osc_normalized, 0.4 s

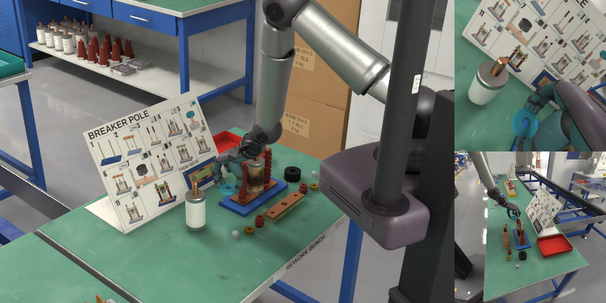R 477 227 914, 0 0 -100, 91 42 0, 40, tips 15 18 124, 24 73 125, 6 73 126, -10 43 56, -22 42 51. Camera -733 795 1756, 80 -37 -48, -42 -91 1

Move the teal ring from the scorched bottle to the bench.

[-0.030, 0.053, -0.410, 0.000, 0.000, 0.000, 0.48, 0.000, 0.001, -0.002, 0.000, 0.000, 0.001, 0.000, -0.001, -0.004, 0.000, 0.000, 0.000, 0.000, 0.000, 0.000]
